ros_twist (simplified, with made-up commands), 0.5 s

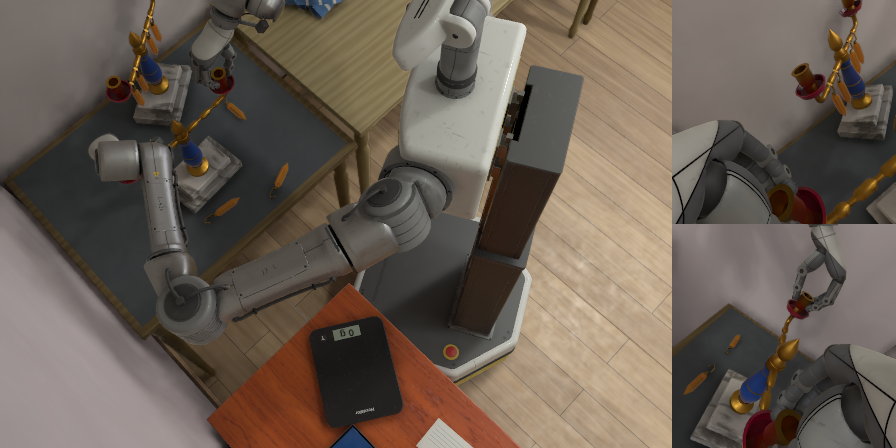R 604 -89 293, -1 -1 -100, 54 84 -1, 22, tips 16 33 134, 24 70 135, 6 72 135, -11 65 131. L 724 188 294, 1 0 -100, -87 50 0, 23, tips 16 -33 134, 25 -71 135, 7 -73 135, -11 -67 132. Base. Camera -29 705 1702, 17 -34 -92, -95 -31 -7

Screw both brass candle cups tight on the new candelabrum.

right_twist: {linear: {x: 0.001, y: 0.003, z: 0.000}, angular: {x: 0.01, y: -0.01, z: -1.42}}
right_gripper: {position: 0.008}
right_thumb: {thumb_x: -0.008, thumb_y: -0.064, thumb_z: 0.030}
right_index: {index_x: 0.006, index_y: 0.044, index_z: 0.017}
right_middle: {middle_x: 0.000, middle_y: 0.027, middle_z: 0.010}
right_ring: {ring_x: 0.000, ring_y: 0.000, ring_z: 0.000}
left_twist: {linear: {x: 0.001, y: 0.001, z: 0.000}, angular: {x: 0.00, y: 0.01, z: -1.02}}
left_gripper: {position: 0.009}
left_thumb: {thumb_x: -0.006, thumb_y: 0.056, thumb_z: 0.026}
left_index: {index_x: 0.003, index_y: -0.031, index_z: 0.012}
left_middle: {middle_x: 0.001, middle_y: -0.024, middle_z: 0.010}
left_ring: {ring_x: 0.000, ring_y: 0.000, ring_z: 0.000}
cmd_vel: {linear: {x: 0.000, y: 0.000}, angular: {z: 0.000}}
